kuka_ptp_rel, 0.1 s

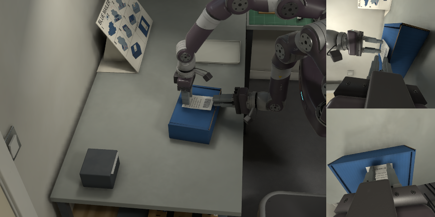R joints -8 69 -1 78 0 34 15, 546 -121 90, 0 0 -100, -13 -99 0, 35. L joints -59 58 62 57 51 -79 -91, 431 -100 101, 98 -14 -17, -17 1 -99, 13. Torso joints 813. Base. Camera 366 1231 1321, 15 -71 -68, -99 -14 -7

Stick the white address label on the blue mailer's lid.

R: PTP_REL {A1 -0.28, A2 -2.15, A3 0.87, A4 2.81, A5 0.01, A6 -1.56, A7 0.27}
L: PTP_REL {A1 3.21, A2 -1.95, A3 2.26, A4 2.35, A5 -3.45, A6 -1.99, A7 1.80}
